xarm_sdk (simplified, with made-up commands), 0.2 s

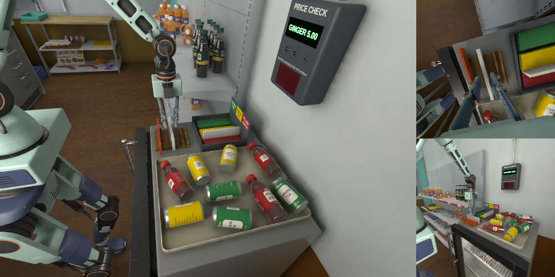R 454 120 92, 0 0 -100, 100 0 0, 26. Base. Camera 421 -515 536, 22 74 -64, 97 -25 5
arm.set_servo_cartesian([454.3, 120.1, 92.4, -179.9, -0.1, 90.2])
arm.set_gripper_position(161)
base.move(0.0, 0.0, 0.0)

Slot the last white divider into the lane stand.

arm.set_servo_cartesian([455.0, 118.9, 70.4, -180.3, 0.0, 90.2])
base.move(-0.1, 0.0, 0.0)
